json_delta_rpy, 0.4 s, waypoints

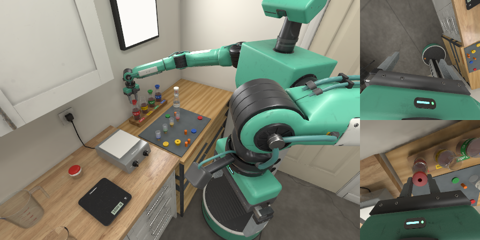R 689 -587 206, 0 0 -100, -85 -53 0, 40. L 541 449 589, 0 0 -100, 0 -100 0, 110. Base. Camera 689 583 932, -23 -74 -64, -95 30 -1

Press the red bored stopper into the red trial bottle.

{"right": {"position": {"x": 1.4, "y": 0.9, "z": -8.2}, "grip": 0.27}, "left": {"position": {"x": 0.5, "y": 0.2, "z": -0.4}}}
